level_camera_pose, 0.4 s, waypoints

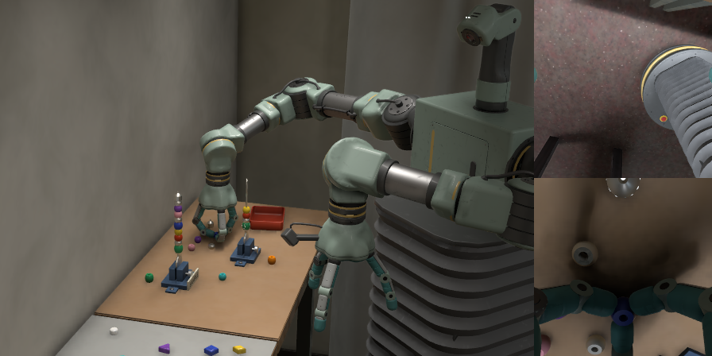R -104 839 1891, 0 100 0, 97 0 -24, 13, tips 0 -14 131, 13 7 131, -13 7 131. L 139 642 1202, 0 100 0, -51 0 86, 142, tips 0 82 147, 71 -41 147, -71 -41 147. Base. Camera 844, 1 34 94, 100 -2 0
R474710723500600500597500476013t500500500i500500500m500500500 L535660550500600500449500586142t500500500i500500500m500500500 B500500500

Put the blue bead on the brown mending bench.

R474711723500600500597500476001t500508494i486493489m515493489
